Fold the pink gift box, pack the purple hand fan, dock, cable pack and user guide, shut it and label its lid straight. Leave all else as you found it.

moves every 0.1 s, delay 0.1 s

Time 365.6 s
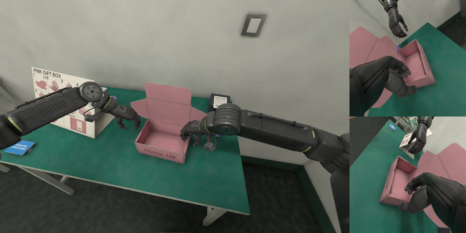C546 R515612322500600500420500560031t512518604i517561605m504561605r489561602l477563592e604573282 L453612340500600500400500494031t513482604i517439605m503439605r490438602l477437591e389563279

R500500498
R500500498
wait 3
Rt500499500i500501500m500501500
Rt500493502i501508502m500505501r500496498l500499500
Rt500484502i501515502m500514502r501484489l502487497
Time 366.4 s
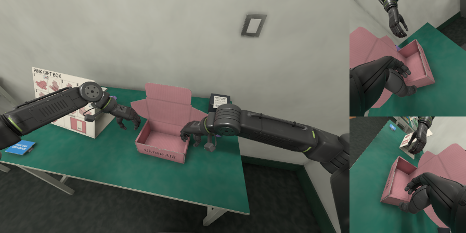C546 R515612321500600500420500560032t512517604i517562605m504561605r489561602l477563592e604573282 L453612340500600500400500494031t513482604i517439605m503439605r490438602l477437591e389563280

Rt500476500i502523500m501523501r502474472l505472483
Rt501479497i502520497m502523499r502477460l506471468
Rm502516498r501489466l502481465
Rt500494498r501498480l501496475
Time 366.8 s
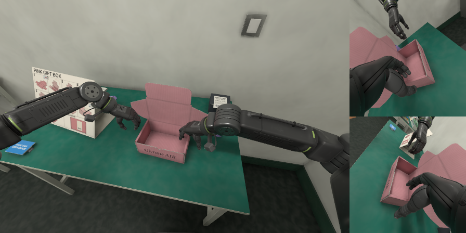C546 R515612321500600500420500560079t513493604i519585606m505585606r491534569l481533569e604573282 L453612340500600500400500494031t513482604i517439605m503439605r490438602l477437591e389563279

Rl501501488
Rt500499500m500501500l501500497
R513499498500497500500t500505501i500501499m500499500r500500499l500500498 L493496492500493500500
R535500497500492500500t500510503i500499501m500496501r500500498l500500498 L480490480500480500500
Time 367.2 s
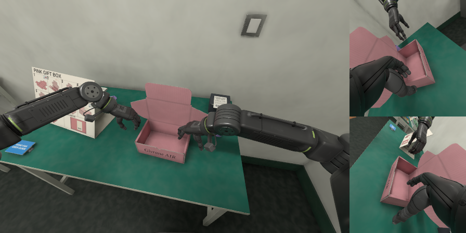C546 R515612321500600500420500559081t513490603i520585606m506589605r492534556l482532552e605573281 L453612340500600500400500494031t513482604i517439605m503439605r490438602l477437591e388563279

R555500498500488500500t500503501i500501500m500498500r500500499l500501499 L469484469500469500500
R565500502500485500500m500497500 L464481462500463500500
R566500511500485500500i500501499 L463481461500461500500
R564500523500484500500 L463482462500461500500
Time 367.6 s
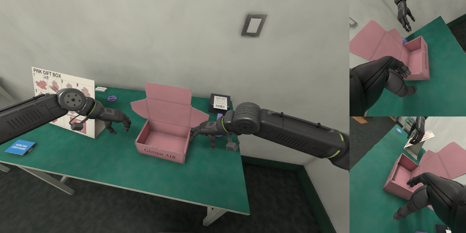C546 R533612322500600500412500547079t513494605i520586605m506586605r492534555l482533550e617568268 L442606330500600500409500458031t513482604i517439605m503439605r490438602l477437591e375557259

R557500535500484500500 L470485470500469499500
R549500545500484500500e493498512 L482491483499482499500
R539500553500485500500 L493496494499493500500
R529501560500485499500
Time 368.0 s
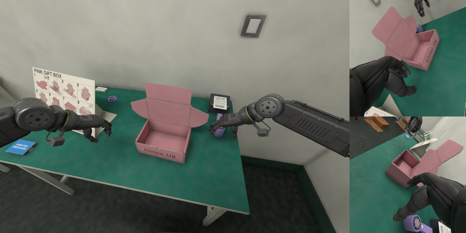C546 R553612335499600500404499529079t513493604i520585605m506585605r492534555l482533550e616567270 L432602321500600501428501430031t513482604i517439605m503439605r490438602l477437591e371554246

R519506562500487499500
R510512561501491499500 L501500499500500500500
R503514547
R500510527
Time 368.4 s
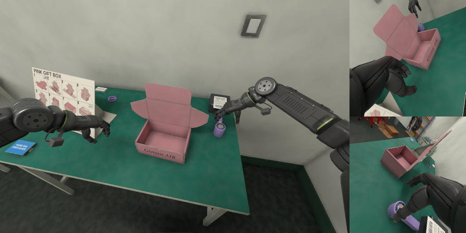C546 R560615356499600499401499515079t513493604i520585605m506585605r492534555l482533550e601570285 L432602321500600500429500430031t513482604i517439605m503439605r490438602l477437591e371554245

L500499498
hold
hold
hold
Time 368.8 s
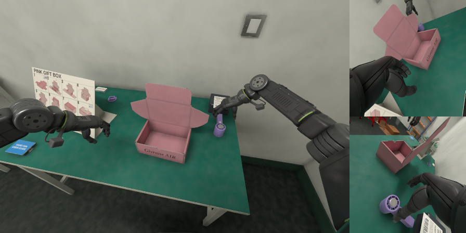C546 R560617361499600500401500515079t513493604i520585605m506585605r492534555l482533550e599570288 L432602321500600500429500430031t513482604i517439605m503439605r490438602l477437591e371554245

hold
hold
R499499500 L500500499
hold
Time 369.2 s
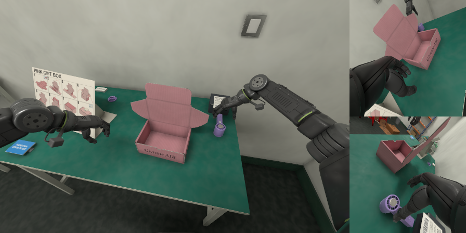C546 R560617361500600500401500515079t513493604i520585605m506585605r492534555l482533550e599570288 L432602321500600500429500430031t513482604i517439605m503439605r490438602l477437591e371554245

hold
hold
R500519500500501500500
R499538501e489514505
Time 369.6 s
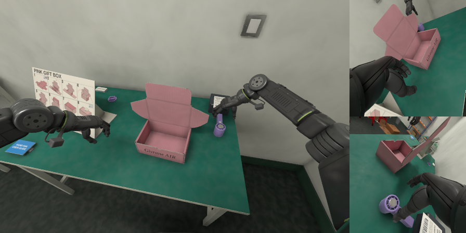C546 R560617361500600500401500515079t513493604i520585605m506585605r492534555l482533550e598571288 L432602321500600500429500430031t513482604i517439605m503439605r490438602l477437591e371554245

R499550501e486519504
R500547501500501500500e485518504
R500539499
R500529499 L501499499
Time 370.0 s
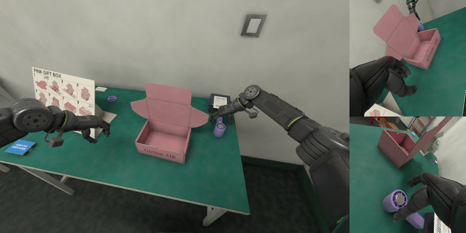C546 R560633362500600500401500516079t513493604i520585605m506585605r492534555l482533550e593577289 L432602321500600500429500430031t513482604i517439605m503439605r490438602l477437591e371554245

R500517498
hold
hold
hold
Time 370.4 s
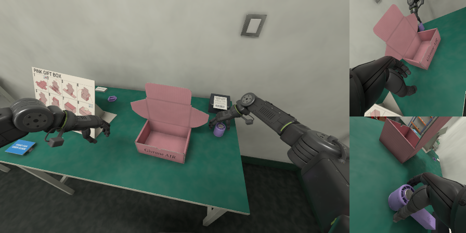C546 R559640362500600500401500516079t513493604i520585605m506585605r492534555l482533550e592579289 L432602321500600500429500430031t513482604i517439605m503439605r490438602l477437591e371554245

hold
hold
hold
R501498499
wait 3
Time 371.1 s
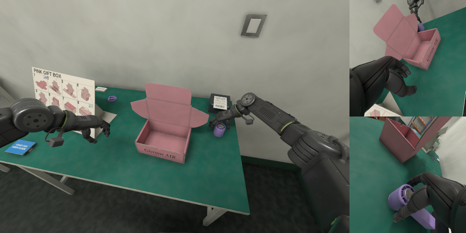C546 R560639362500600500401500516079t513493604i520585605m506585605r492534555l482533550e592579289 L432602321500600500429500430031t513482604i517439605m503439605r490438602l477437591e371554245

Rt500503500i500496500m500497500
Rt500505500i500494500m500495500
Ri500494500
Rt500504500i500494500m500495500
Rt500504500i500494500m500495500
Rt500505500i500494500m500495500
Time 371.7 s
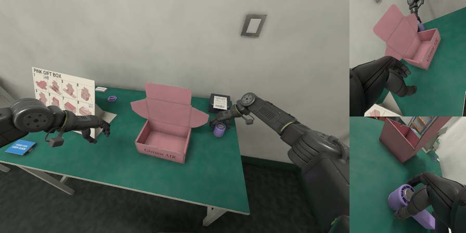C546 R560639362500600500401500516067t513499605i520577605m506579605r492534555l482533550e592579289 L432602321500600500429500430031t513482604i517439605m503439605r490438602l477437591e371554245

Ri500494500m500495500
Rt500504500i500494500m500495500
Rt500505500i500494500m500495500
Ri500494500m500495500
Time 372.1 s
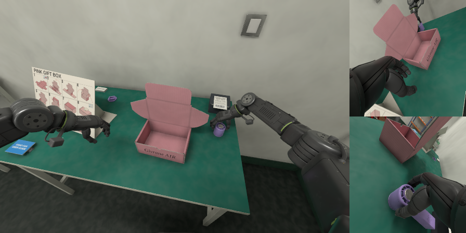C546 R560639362500600500401500516055t513504605i519570605m506573605r492534555l482533550e592579289 L432602321500600500429500430031t513482604i517439605m503439605r490438602l477437591e371554245

Rt500504500i500495500m500495500
Rt500499500i501500500m500495500
Ri500501500m500495500
Rm500495500
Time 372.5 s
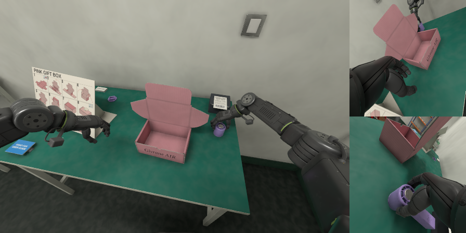C546 R560639362500600500401500516049t513505605i520568605m506567605r492534555l482533550e592579289 L432602321500600500429500430031t513482604i517439605m503439605r490438602l477437591e371554245

Rm500498500
Rt500508500i500496500m500497499l500500499
Rt501516499i500492499m500494498r500500498l500500498
Rt501522498i499490499m499491497l501500498
R500499498t501520498r500500497l501500498
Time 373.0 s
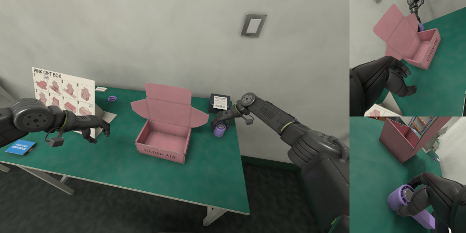C546 R560639362500600500401500516046t513507605i520567605m506565605r492534554l482533549e592579289 L432602321500600500429500430031t513482604i517439605m503439605r490438602l477437591e371554245

R500494496t501521497i499489499m500489498l501500498
R499486494r500500498
R499471490r500500498l500500498
R498459486r500500498l500500498
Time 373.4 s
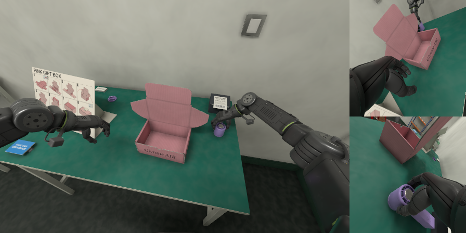C546 R559637360500600500401500516044t512508605i520567605m505564605r492534552l483533547e595577287 L432602321500600500429500430031t513482604i517439605m503439605r490438602l477437591e371554245

R498448486
R499445485500501500500r500500498l500500498e522476490
R501456470500508500500
R501471452500516500500
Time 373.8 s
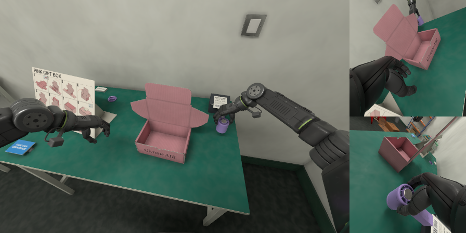C546 R559619356501600501402500517044t512508605i520567605m506564605r492533550l482533545e605570282 L432602321500600500429500430031t513482604i517439605m503439605r490438602l477437591e371554245

R498482438499521501500t502520497r500501499l500501499
R493485433499523501500
R482485436499524501500
R470485442499524501500i498488498r499501499l500501499
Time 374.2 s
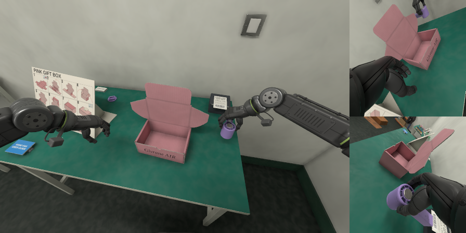C546 R557612336501600501409501542044t513508605i520567605m506564605r492534548l482534544e619565264 L432602321500600500429500430031t513482604i517439605m503439605r490438602l477437591e371554245

R456485455499524501500 L499500500
R446487468499524501500
R439489485500523501500e479507536
R435492498500523502500m500491497r500501499e466512551
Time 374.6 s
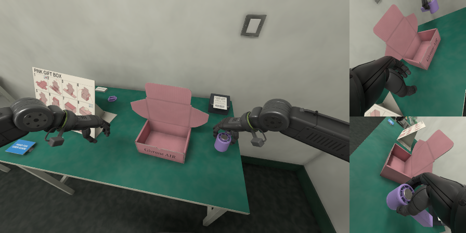C546 R542608321501600500425501566044t513508605i520566605m505564605r491535548l482535543e619565265 L432602321500600500429500430031t513482604i517439605m503439605r490438602l477437591e371554246

R434494509500524502500
R435495515500524501500e445510561
R437497521500524501500e437496560
R438498525501524500500e433482556
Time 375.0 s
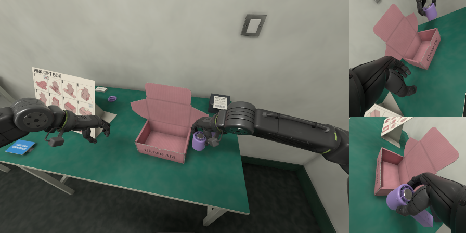C546 R519606325500600499447501585044t513508604i520566605m505563605r491536547l482535543e601568286 L432602321500600500429500430031t513482604i517439605m503439605r490438602l477437591e371554245

R440501528501524500500e430474549
R441502530501523500500e427468541
R443504532501520500500e426464532
R445506534501516500500e426466523 Le500501500
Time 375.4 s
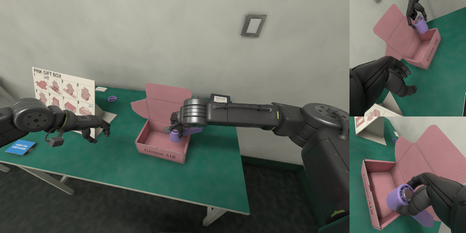C546 R497607335500600499473501596044t513508604i520566605m505563605r491536547l482535543e576558302 L432602321500600500429500430031t513482604i517439605m503439605r490438602l477437591e371554245

R448510535e431478514
R454514534e440496507
R470512523e461504503
R486506511
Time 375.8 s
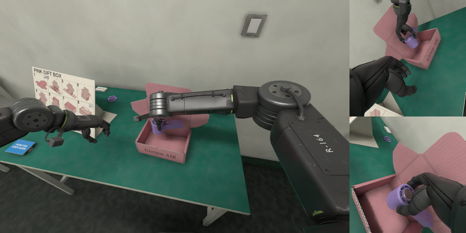C546 R479611347501600499484501599044t513508604i520566605m505563605r491536547l482535543e555553306 L432602321500600500429500430031t513482604i517439605m503439605r490438602l477437591e372555245

hold
hold
hold
R501499500500501500500
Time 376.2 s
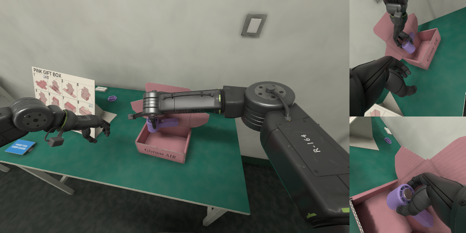C546 R477612349500600500484500599044t513508604i520566605m505563605r491536547l482535543e554553306 L432602321500600500429500430031t513482604i517439605m503439605r490438602l477437591e372554245

hold
R501507499
R502522499
R502535499t500521497i499489498m500492498
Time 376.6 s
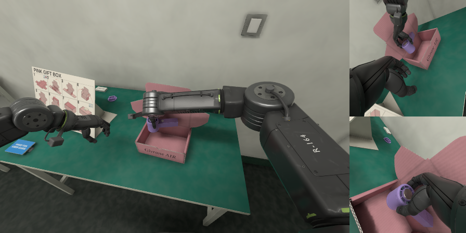C546 R477613349500600500485500599044t513508604i520566605m505563605r491536547l482535543e553555306 L432602321500600500429500430031t513482604i517439605m503439605r490438602l477437591e372554245

R502541500
R502543500e494524497
R502543500e491523497
R502537499
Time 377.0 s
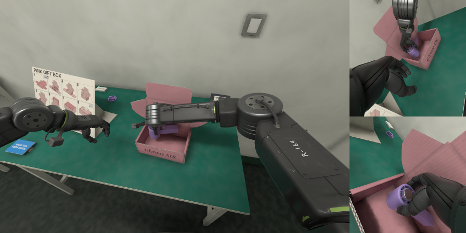C546 R478629349500600499485501599044t512508604i520566605m505564605r491536547l482535543e551564305 L432602321500600500429500430031t513482604i517439605m503439605r490438602l477437591e372554245

R501528499
R501517499
hold
hold
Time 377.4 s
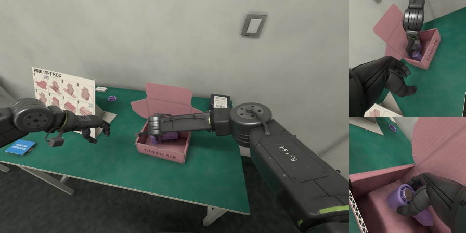C546 R478638350500600500485500599044t512508604i520566605m506564605r491536547l482535543e550568304 L432602321500600500429500430031t513482604i517439605m503439605r490438602l477437591e372554245

R502501499t503521497
hold
hold
Rt501511499i499494499m500496499
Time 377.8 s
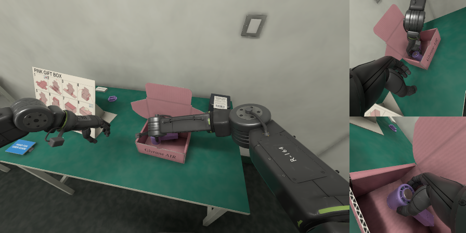C546 R478638350500600500484500599044t513508604i520566605m506563605r491536547l482535543e550569304 L432602321500600500429500430031t513482604i517439605m503439605r490438602l477437591e372555245

Rt499500500i500499500m500500501
Rt499499500i500501500m500501500
Rt499499500i500502500m500502500
Rt499499500i500502500m500502500
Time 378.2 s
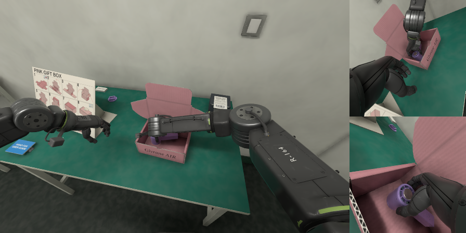C546 R478639350500600500485500599048t512506604i520568605m506565605r491536547l482535543e550569304 L432602321500600500429500430031t513482604i517439605m503439605r490438602l477437591e372555245

Rt500498500i500503500m500503500
Rt500494500i500507500m500510500r500500502l500500502
Rt500496500r500499503l500499503
Rt500499500r500498506l500498505
hold
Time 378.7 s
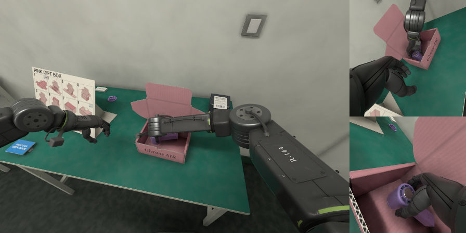C546 R478639350500600500485500599060t512501604i520574605m506574605r492535549l482534545e550569304 L432602321500600500429500430031t513482604i517439605m503439605r490438602l477437591e372555245

R501494499r500500503l500500503
R501485499m500502500r500500503l501500501
R501473499r500500502l501500501
R501464499m499502500l501500501e503479504
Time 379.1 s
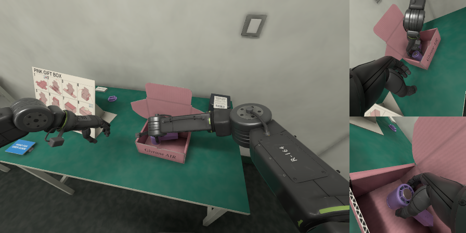C546 R478636349500600500485500599060t512502604i520575605m506575605r492534554l482533548e551567305 L432602321500600500429500430031t513482604i517439605m503439605r490438602l477437591e372555245

R501458499r500500501l500500501e503476504
R501456499l500500501e505474503
R510456494500498500500e516474502
R525458484500495500500m500499500e534473500
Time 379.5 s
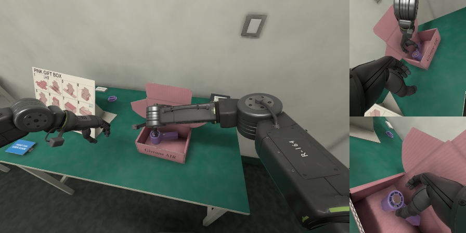C546 R478622349500600500485500599061t512503604i520575605m505577605r492534555l482533550e554557306 L432602321500600500429500430031t513482604i517439605m503439605r490438602l477437591e372555245

R539460475500491500500
R547461469500489500500
R551462469499489500500
R552464470499489500500e562476479
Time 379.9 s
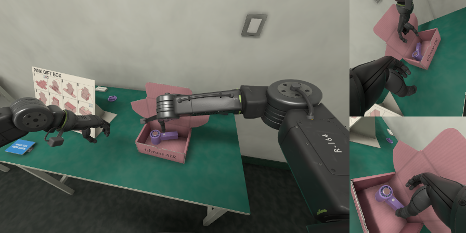C546 R491607341500600501475499597060t512503604i520575605m505576605r492534555l482533550e574548303 L432602321500600500429500430031t513482604i517439605m503439605r490438602l477437591e372554245

R554467472499489499500
R557470474499489499500
R560474477499489499500
R562476479499489500500
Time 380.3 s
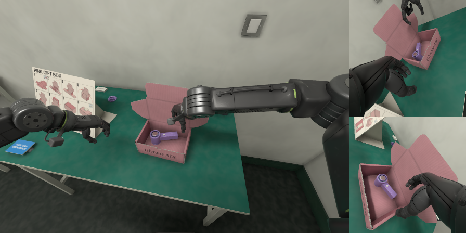C546 R510596332500600501462499593060t512503604i520575605m505576605r492534555l482533550e596542292 L432602321500600500429500430031t513482604i517439605m503439605r490438602l477437591e372555245

R563478481499489500500
R564480483499489500500e553498443
R565481485499489499500
R565483486499489499500
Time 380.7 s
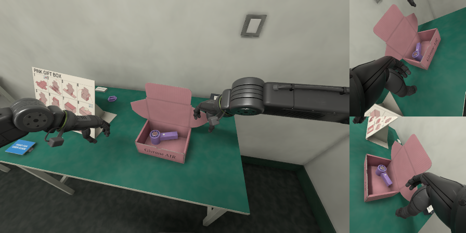C546 R531588326500600501450499587060t512503604i520575605m505576605r492534555l482533550e615542272 L432602321500600500429500430031t513482604i517439605m503439605r490438602l477437591e371555245

R566485486499489500500
R567486487499489500500
R555488490499491500500
R533493493
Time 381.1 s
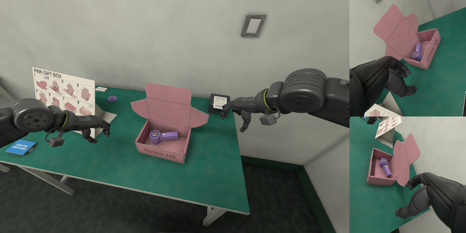C546 R554583321500600501439499579060t512503604i520575605m505576605r492534555l482533550e625547251 L432602321500600500429500430031t513482604i517439605m503439605r490438602l477437591e371555245

R513497497500497499500
R502499499500499499500
hold
hold
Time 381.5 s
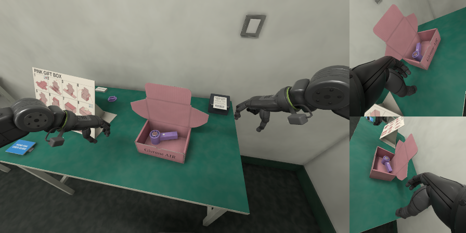C546 R560582320500600500436500577060t512503604i520575605m505576605r492534555l482533550e626547249 L432602321500600500429500430031t513482604i517439605m503439605r490438602l477437591e371555245

R501498499 L500497498
R501492499e500490501 L500491499e500491501
R500483499e500481501 L500482499e500481501
R500473499e500472501 L500474499e500472502
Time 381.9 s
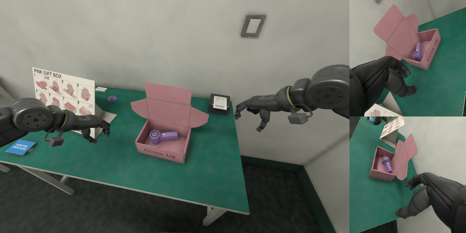C546 R560582320500600500436500577060t512503604i520575605m505576605r492534555l482533550e626546249 L432602321500600500429500430031t513482604i517439605m503439605r490438602l477437591e371553245

R500468499e500470501 L500468499e500470501
R500465499e499469501 L500465499e500470501
R500467499e499471501 L500467499e500472501
R500473499e500475501 L500473499e500475501
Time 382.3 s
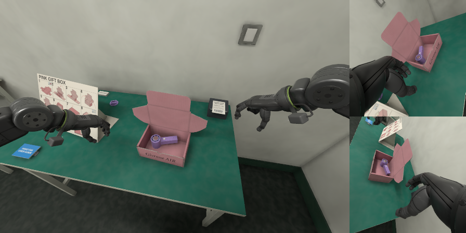C546 R560581320500600500436500577060t512503604i520575605m505576605r492534555l482533550e626545249 L432601321500600500429500430031t513482604i517439605m503439605r490438602l477437591e371553245

R500479499e500477500 L500479499e500477501
R500486499e500481500 L501486499e500481501
hold
hold
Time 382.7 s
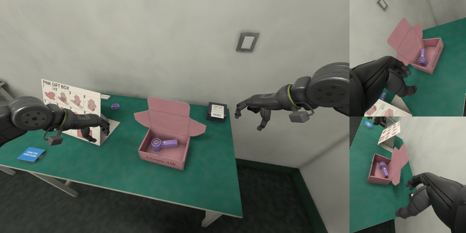C546 R560581320500600500436500577060t512503604i520575605m505576605r492534555l482533550e626546249 L432602321500600500429500430031t513482604i517439605m503439605r490438602l477437591e371553246

hold
L500499499
hold
hold
B500503505
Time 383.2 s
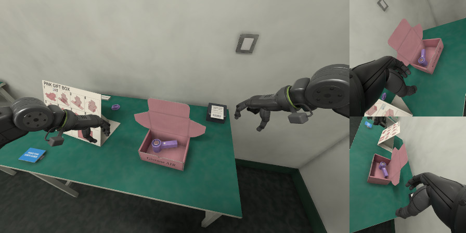C546 R560581320500600500436500577060t512503604i520575605m505576605r492534555l482533550e626546249 L432602321500600500429500430031t513482604i517439605m503439605r490438602l477437591e371554245

B501510516
B501520532
R495499499 L495501499 B501530547
B502537559
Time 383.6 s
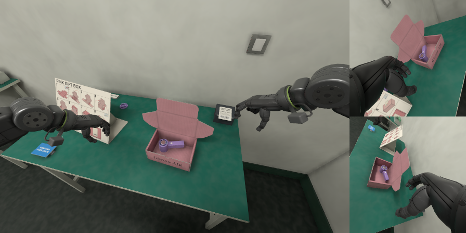C546 R559582320500600500436500577060t512503604i520575605m505576605r492534555l482533550e624546249 L431602321499600500429500430031t513482604i517439605m503439605r490438602l477437591e369554245

B502542566
B501545570
B501544570
B501541565
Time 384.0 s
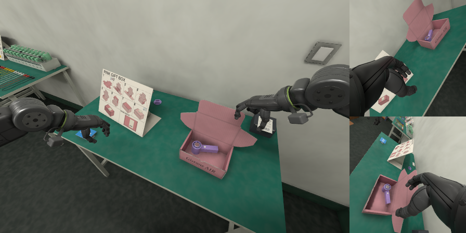C546 R560581320500600500436500577060t512503604i520575605m505576605r492534555l482533550e627546248 L432602321500600500429500430031t513482604i517439605m503439605r490438602l477437591e372554245

B501535557
B501528545
B501519530
B501509513
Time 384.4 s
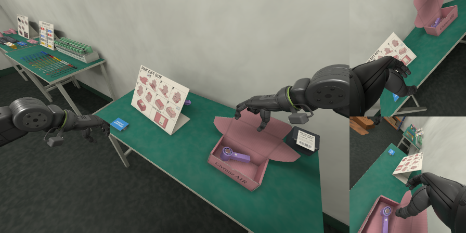C546 R560581320501600500436500577060t512503604i520575605m505576605r492534555l482533550e628546248 L433602321500600500429500430031t513482604i517439605m503439605r490438602l477437591e373554245

B504502504
B510502505
B517504510
B525507515
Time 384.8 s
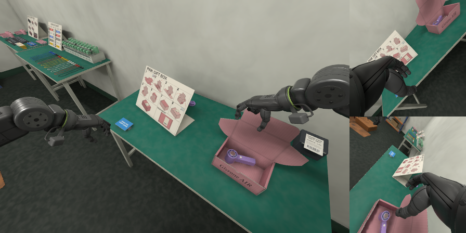C546 R559582321500600501436499577060t512503604i520575605m505576605r492534555l482533550e624546251 L432601322499600500429500430031t513482604i517439605m503439605r490438602l477437591e370554247

B532510519
B539512523
B545514526
B549515529
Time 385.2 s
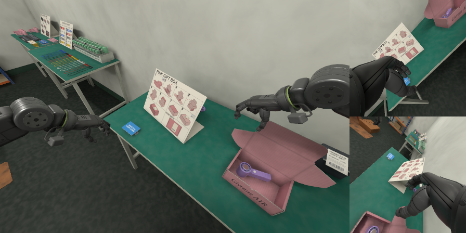C546 R560581321500600500436500577060t512503604i520575605m505576605r492534555l482533550e626546250 L432602321500600500429500430031t513482604i517439605m503439605r490438602l477437591e371554246

B553517532
B557518534
B559519535
B560519536
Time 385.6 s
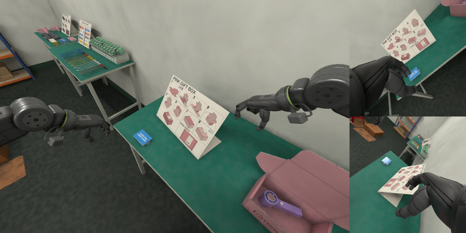C546 R560582320500600500436500577060t512503604i520575605m505576605r492534555l482533550e626546249 L432602321500600500429500430031t513482604i517439605m503439605r490438602l477437591e371554246

B561520537
B561520537
B559519535
B556518534
